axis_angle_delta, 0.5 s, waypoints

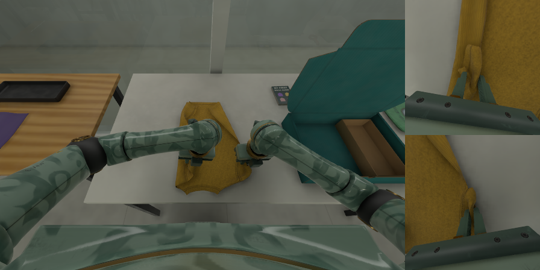R 367 -160 17, 10 6 -99, 8 -100 -5, 8. L 366 39 28, 9 21 -97, 3 -98 -21, 26. Base. Head 0 57. Camera 134 0 565, 54 0 -84, 0 -100 0

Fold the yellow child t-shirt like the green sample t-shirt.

right position: 0.0 0.0 -0.1; rotation: 0.47 0.88 -0.07 0.1; gripper: 0.9
left position: 0.0 -1.3 0.2
base: 0.0 0.0 0.0
head: 0.0 -0.1
